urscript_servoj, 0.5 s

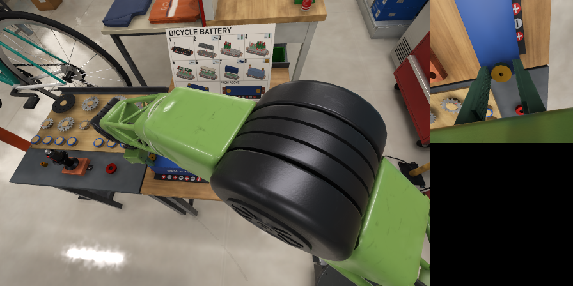R joints -14 51 71 0 58 -27, 1011 238 92, 0 0 -100, -66 75 0, 34. Torso joints 560. Camera 595 225 727, 41 -25 -88, -69 -71 -12
servoj([-0.2464, 0.8921, 1.2348, -0.0038, 1.0199, -0.4751])
rq_move(171)
set_torso([0.560])

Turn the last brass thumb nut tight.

servoj([-0.2447, 0.8916, 1.2375, 0.0027, 1.0154, -1.2875])
